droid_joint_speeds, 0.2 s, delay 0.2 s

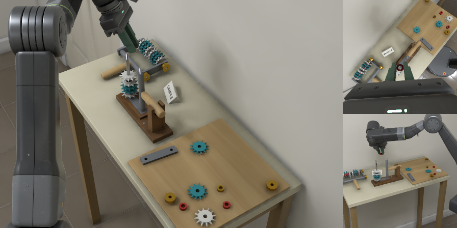R joints -36 51 47 -24 88 -75, 663 252 244, 16 -39 -91, -92 -39 1, 19. Torso joints 492. Camera -207 -527 1102, 58 43 -70, 59 -80 0

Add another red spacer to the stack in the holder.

[-0.03, 0.10, 0.00, 0.00, -0.10, 0.07, 1.00, 0.000]
